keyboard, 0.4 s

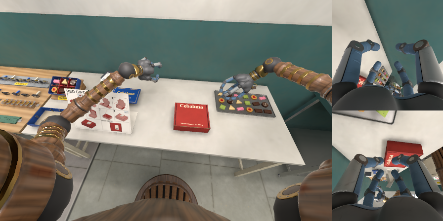R 402 642 582, -59 81 -1, -54 -41 -74, 40, tips 0 -30 179, 30 0 179, 0 30 178, -30 0 179. L -84 557 731, 41 54 73, -43 -59 68, 68, tips 0 44 179, 44 0 179, 0 -43 179, -44 0 179. Base. Head 5 55. Camera 1684, 0 82 57, 100 0 0

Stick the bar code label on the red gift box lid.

B 2 116 -1.6
